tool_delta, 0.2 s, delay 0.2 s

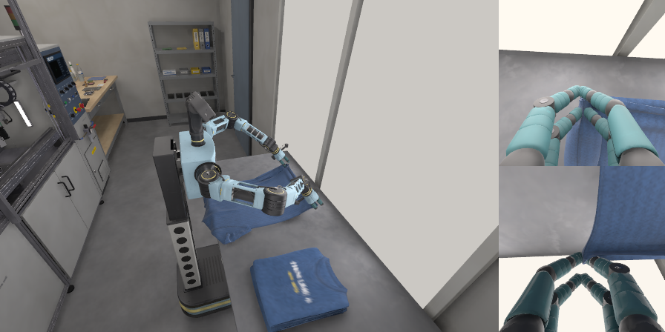R 382 868 918, 60 79 15, -23 -1 97, 0, tips 19 -3 131, 19 7 133, -19 3 132, -19 -6 132. L 260 869 1340, 58 79 19, 33 -1 -95, 0, tips 18 2 131, 19 -7 133, -19 -5 133, -19 11 132. Base. Camera 1810, 0 56 83, 100 -1 0

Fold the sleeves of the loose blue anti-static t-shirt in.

R500499500500500500500t500528480i500457463m500459464r500540467 L501498500501500500500t500472479i500542465m500542464r500457467 B564500502
